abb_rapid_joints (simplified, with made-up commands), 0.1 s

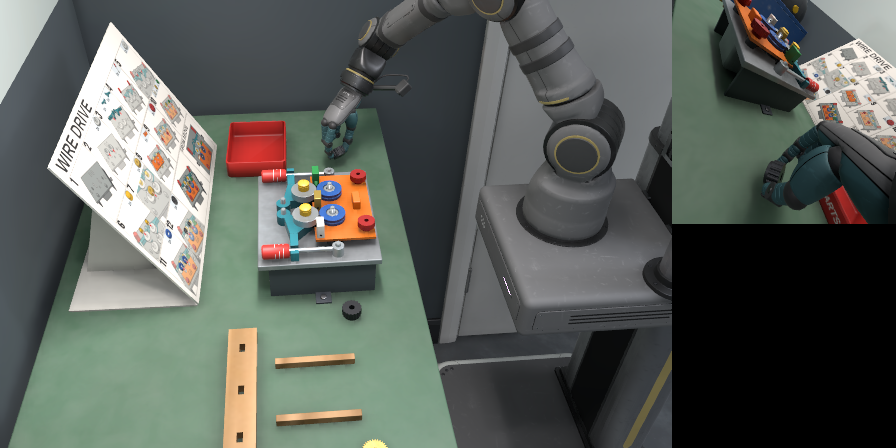R joints 32 31 -19 103 61 64 -124, 419 -218 852, 6 6 -100, 78 62 8, 13, tips 13 20 105, 13 56 105, 5 36 54. Torso joints 484. Base. Camera 507 832 1583, -6 -75 -66, -100 8 0
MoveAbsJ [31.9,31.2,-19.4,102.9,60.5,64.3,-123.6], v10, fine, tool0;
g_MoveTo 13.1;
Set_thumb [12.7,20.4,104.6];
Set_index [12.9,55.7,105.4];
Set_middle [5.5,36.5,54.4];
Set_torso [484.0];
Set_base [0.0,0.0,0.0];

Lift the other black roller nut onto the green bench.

MoveAbsJ [32.8,23.5,-17.4,114.2,68.3,51.1,-145.9], v500, fine, tool0;
g_MoveTo 0.0;
Set_thumb [13.9,34.0,101.4];
Set_index [15.0,42.9,102.0];
Set_middle [5.5,37.5,53.4];
Set_base [0.0,0.1,0.0];
